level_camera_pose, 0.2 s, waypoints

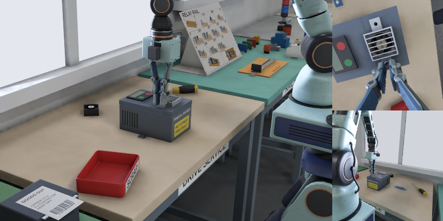R -5 463 1285, 0 100 0, 86 0 -51, 9. Base. Camera 593, 1 36 93, 100 -3 0
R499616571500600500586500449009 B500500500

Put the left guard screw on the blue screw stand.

R499615571500600500586500449000
